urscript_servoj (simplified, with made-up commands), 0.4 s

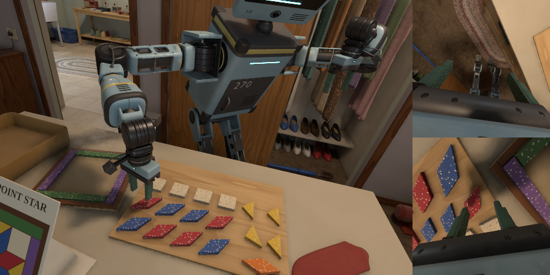R joints 119 95 -112 98 -93 72 68, 352 -597 834, 0 0 -100, -90 -44 0, 51. L joints 122 36 -66 114 107 -113 83, 407 149 1112, 0 0 -100, 0 -100 0, 110. Torso joints 416. Base. Camera 859 -741 1362, -69 49 -53, 52 85 11
right: servoj([2.0818, 1.6632, -1.9489, 1.7186, -1.6283, 1.2591, 1.1856])
right: rq_move(137)
left: servoj([2.1253, 0.6208, -1.1457, 1.9935, 1.8671, -1.9688, 1.4527])
left: rq_move(0)
set_torso([0.416])
set_base([0.000, 0.000, 0.0000])

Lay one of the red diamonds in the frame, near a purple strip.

right: servoj([2.0577, 1.6006, -1.9584, 1.7015, -1.6268, 1.2223, 1.3571])
set_base([0.000, 0.000, -0.0002])
